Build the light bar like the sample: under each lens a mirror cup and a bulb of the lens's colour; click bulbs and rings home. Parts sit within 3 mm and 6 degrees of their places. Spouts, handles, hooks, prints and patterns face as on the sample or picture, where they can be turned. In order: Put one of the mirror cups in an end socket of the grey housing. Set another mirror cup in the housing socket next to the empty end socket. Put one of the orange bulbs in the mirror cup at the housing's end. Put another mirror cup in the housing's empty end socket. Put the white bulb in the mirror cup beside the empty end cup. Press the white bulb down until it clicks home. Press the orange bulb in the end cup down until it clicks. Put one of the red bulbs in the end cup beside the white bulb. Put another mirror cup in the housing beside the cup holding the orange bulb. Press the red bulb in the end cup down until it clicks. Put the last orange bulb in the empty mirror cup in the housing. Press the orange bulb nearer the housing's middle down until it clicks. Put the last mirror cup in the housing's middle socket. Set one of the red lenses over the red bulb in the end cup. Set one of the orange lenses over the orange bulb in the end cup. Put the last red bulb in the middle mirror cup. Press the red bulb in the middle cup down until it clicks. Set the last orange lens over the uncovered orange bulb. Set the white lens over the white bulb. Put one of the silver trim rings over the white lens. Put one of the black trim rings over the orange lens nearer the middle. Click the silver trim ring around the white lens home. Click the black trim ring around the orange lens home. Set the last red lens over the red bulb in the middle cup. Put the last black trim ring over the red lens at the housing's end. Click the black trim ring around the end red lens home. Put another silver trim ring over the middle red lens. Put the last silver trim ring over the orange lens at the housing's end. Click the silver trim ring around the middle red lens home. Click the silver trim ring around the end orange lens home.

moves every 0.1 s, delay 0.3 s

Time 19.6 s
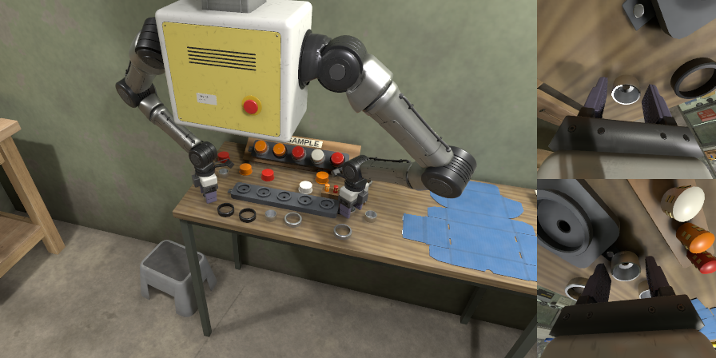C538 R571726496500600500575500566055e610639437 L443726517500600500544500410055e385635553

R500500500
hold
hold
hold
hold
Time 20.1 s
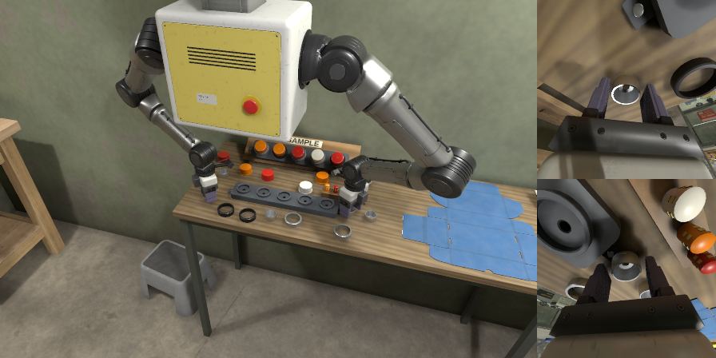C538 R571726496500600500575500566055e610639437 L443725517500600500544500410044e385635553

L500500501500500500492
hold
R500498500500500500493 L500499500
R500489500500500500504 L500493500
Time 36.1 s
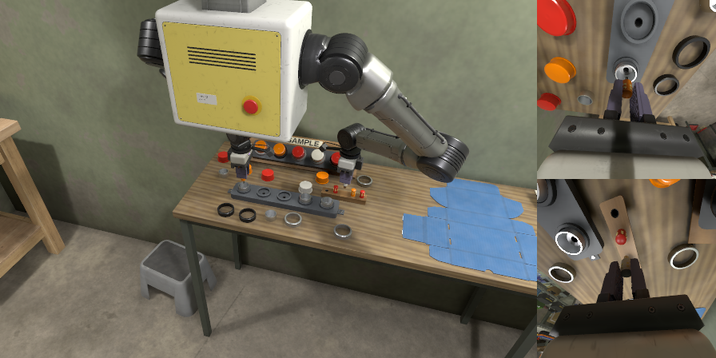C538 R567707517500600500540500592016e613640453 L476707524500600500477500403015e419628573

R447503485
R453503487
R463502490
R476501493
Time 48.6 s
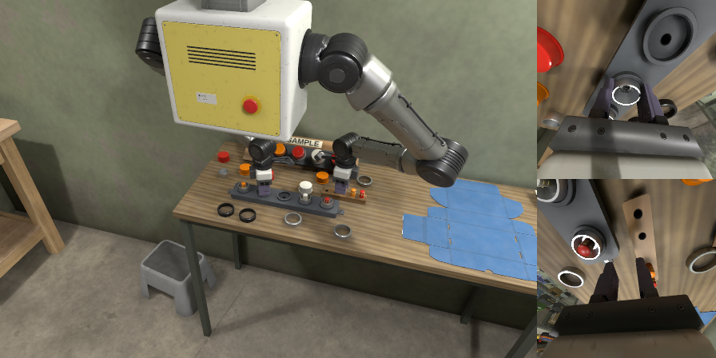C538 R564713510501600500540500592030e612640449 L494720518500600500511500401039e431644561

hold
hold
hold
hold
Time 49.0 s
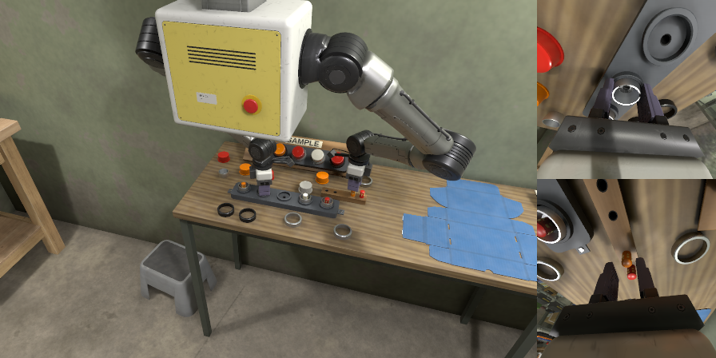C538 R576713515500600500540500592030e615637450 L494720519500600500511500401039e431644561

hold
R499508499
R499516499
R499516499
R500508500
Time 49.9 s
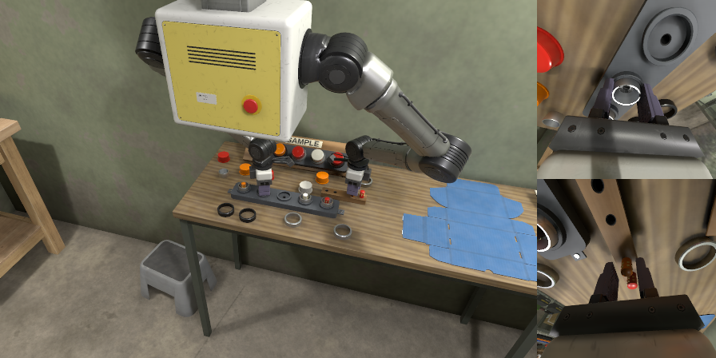C538 R576719515500600500540500592030e613639451 L494720519500600500511500401039e431644561

R500500500500500500482 L500501500500500500516
hold
hold
hold
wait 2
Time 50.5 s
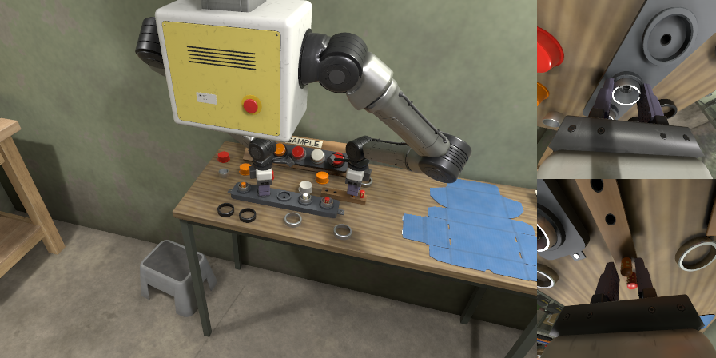C538 R576719515500600500540499592023e613639451 L494720519500600500511500401039e431644561

hold
R500500500500500500494
hold
hold
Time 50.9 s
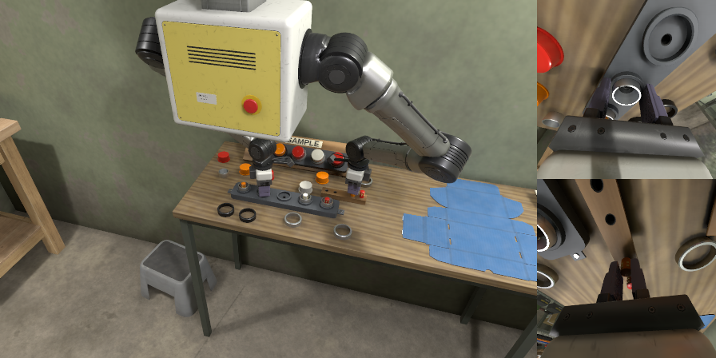C538 R576719515500600500540500592016e613639451 L494720519500600500511500401051e431644561

R500495500 L500497500
R500485500 L500491500500499500500
R497479501 L497485503500498500500
R492480501 L493483507500497500500
R478486501 L485486513500496501500e484487511
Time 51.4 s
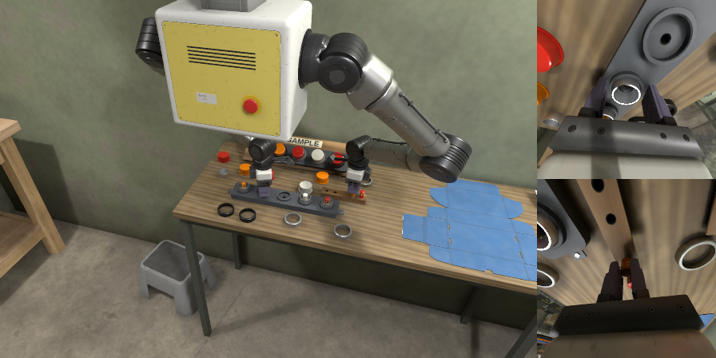C538 R576717515501600500540500592016e613639451 L494720518500600500511500401055e431644561

R461492502 L476491521500494501500e474485511
R447496503 L469496526500493500500e465484510
R441498503 L466500529500493500500
R441498503 L467502529500493500500
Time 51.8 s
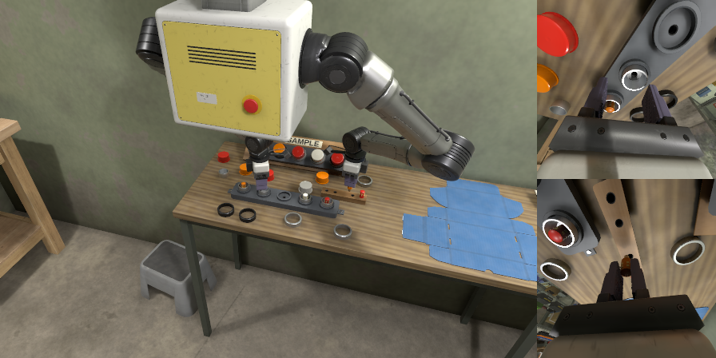C538 R570710515501600500540499592016e614637451 L490713522500600500516500401055e427641564

R442497503 L468503529500493500500
R441498503 L467503529500493500500
R440498503500500501500 L467503529500492500500
R441498503 L467503529500492500500e468481501
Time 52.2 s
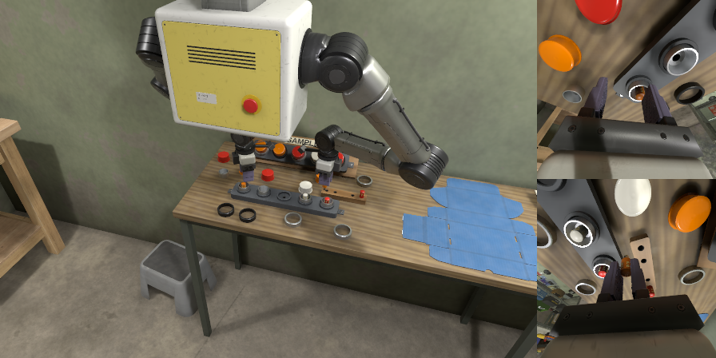C538 R547709516501600500540499592016e604649456 L477713534500600500526500404055e412635566

R442498503 L468503529500493500500
R443498504 L471504526500494500500
R442497503 L476507521500495500500
R449498502 L483510514500496500500
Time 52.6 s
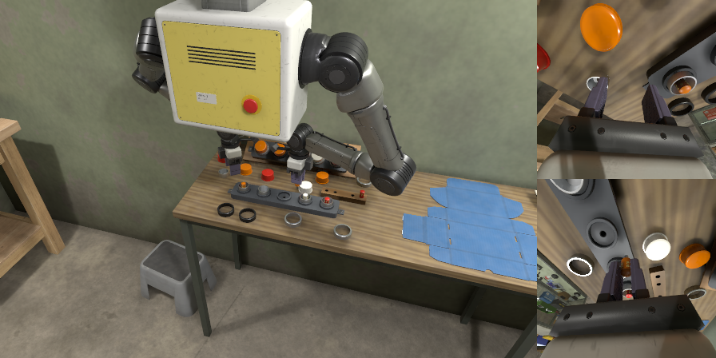C538 R522708517500600500540500592016e587660464 L463715545500600500537500407055e397628566

R460498502 L492513507500496500500
R474499502 L498511502
R487499500 L501507500
R495500500
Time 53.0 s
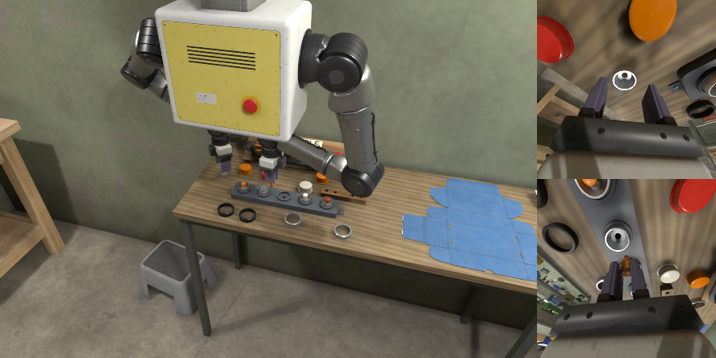C538 R502707518500600500540500592016e569667470 L454717553500600500542500409055e389623565

L500501500
hold
hold
R501509500
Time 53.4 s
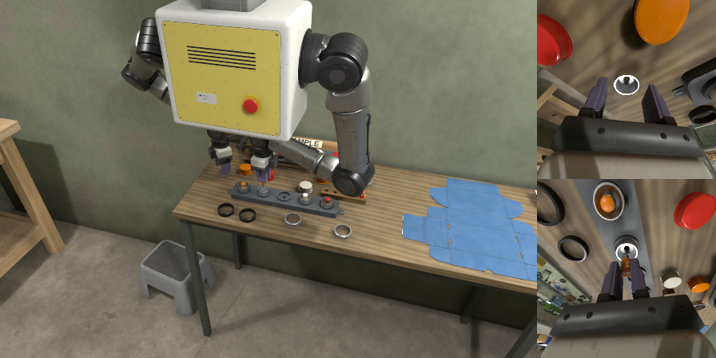C538 R494707518500600500540500592016e562668473 L453720553500600500544500410055e389625564

R501518501
R500522500
R500518500
R500515500
R500512500
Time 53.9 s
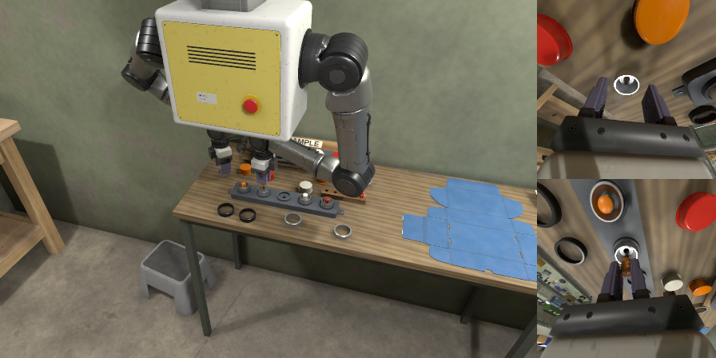C538 R495710518500600500540500592016e562668472 L453720553500600500544500410055e389625564

hold
R500502500
hold
hold
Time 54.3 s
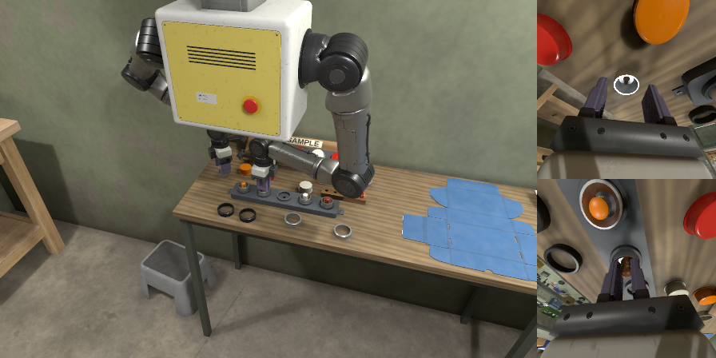C538 R495717518500600500540500592016e562669471 L453720553500600500544500410055e389625564

R500501500500500500510
R500501500500500500507
hold
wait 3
R500496499
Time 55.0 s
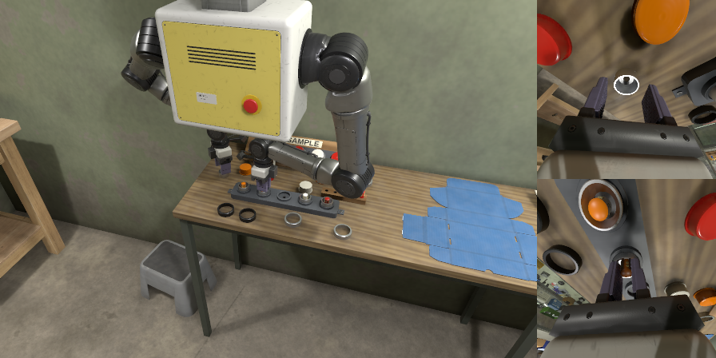C538 R495717518500600500540500592022e562669471 L453720553500600500544500410055e389625564

R500490499
R502489504
R505494511
R505501513
R503508508
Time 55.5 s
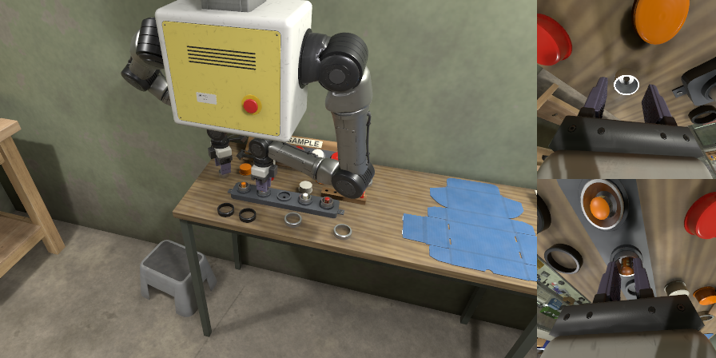C538 R495716518500600500540500592023e562669471 L453720553500600500544500410055e389625564

R500512502
R500514499
R500516499500500499500
hold
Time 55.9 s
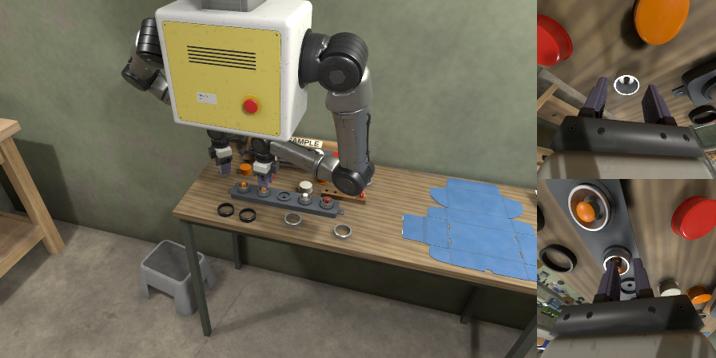C538 R496715522500600500540500592023e562668474 L454720553500600500544500410055e389625564

R500512499
R500506499
R500503499
R500502500
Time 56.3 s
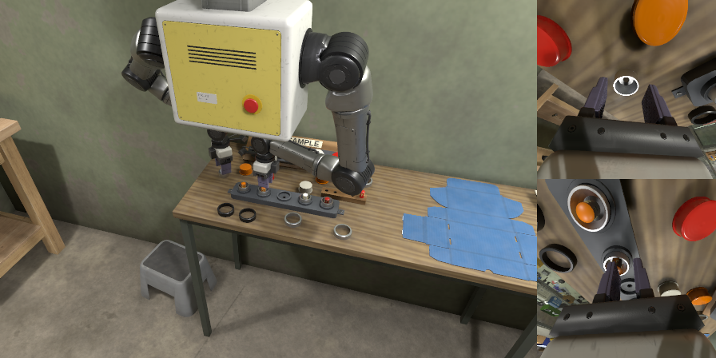C538 R496715522499600499540501592023e562668474 L454720553500600500544500410055e389625564

hold
hold
R500494501501500500538
R501488505
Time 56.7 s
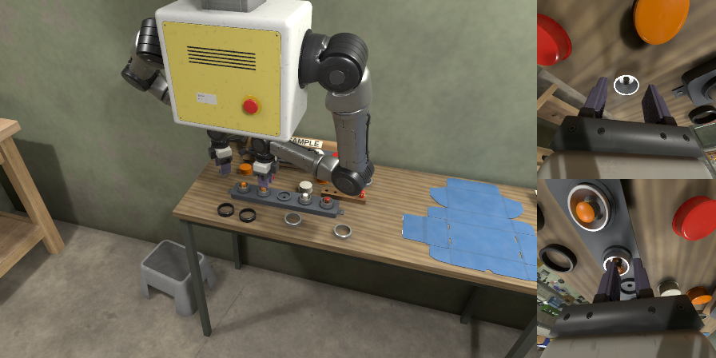C538 R496715522500600499540501592023e562668474 L453720553500600500544500410055e389625564

R502491520
R502500535
R503508548
R504513551
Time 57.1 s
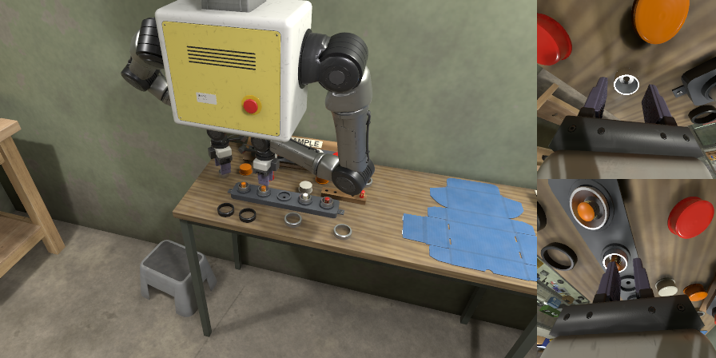C538 R496712523500600500540500592025e562668475 L453720553500600500544500410055e389625564

R504513544
R503510533
R501506519
R501503509
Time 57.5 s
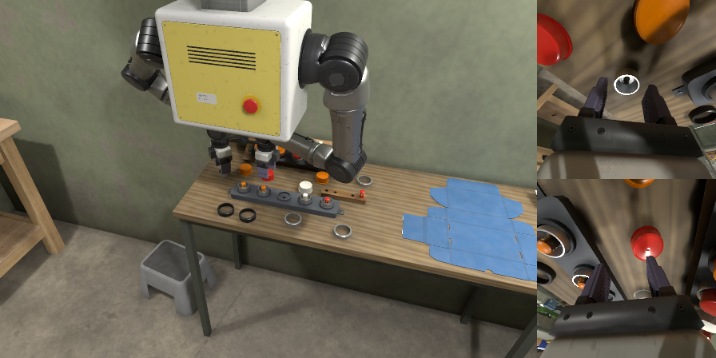C538 R497716542500600500540500592061e558666486 L453720553500600500544500410055e389625564

hold
hold
hold
R500507499 L500509500
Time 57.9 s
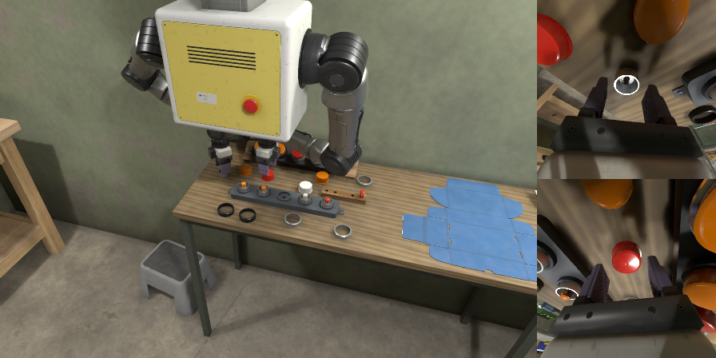C538 R498718550500600500540500592061e555664492 L453720553500600500544500410055e389625564

R500514500 L501516500
R500518499 L501515499
R499517500 L500508500
R499512500 L499504501
R500506500
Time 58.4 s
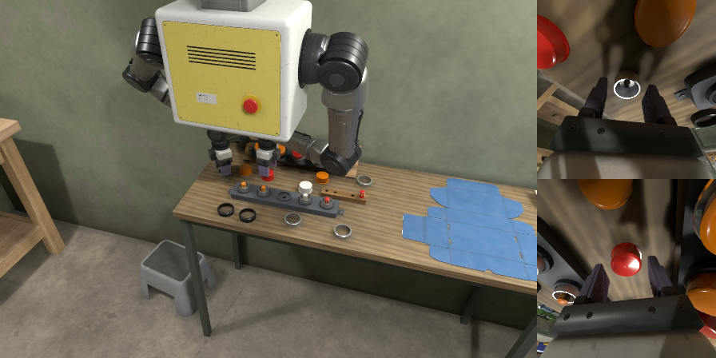C538 R498721550500600500540500592061e555664492 L453724553500600500544500410055e390627564

hold
hold
hold
R500500500500500500482 L500500500500500500479
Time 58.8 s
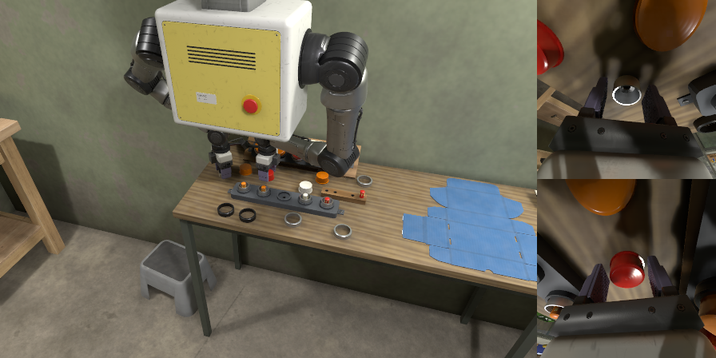C538 R498726550500600500540500592061e553665492 L453726553500600500544500410055e391628563

R500500500
hold
hold
hold
hold
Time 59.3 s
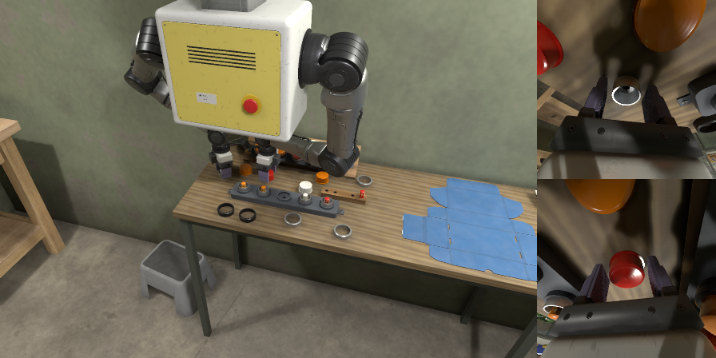C538 R498726549500600500540500592060e553665492 L454726553500600500544500410052e391628563

R500498500 L500498500
R500492500500500500495 L500492500500499500492
R502485499 L503484498500498500500e498492504
R511481491 L513480491500496500500
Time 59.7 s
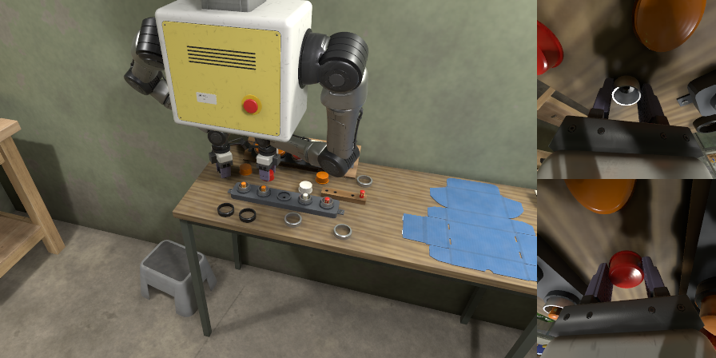C538 R498726549500600500540500592047e553665492 L454726553500600500544500410040e391628563

R521481481 L526481482500495500500
R531486470 L538485473500494500500
R536489465 L543488469500493500500
R538491464 L544490469500492500500e537521500
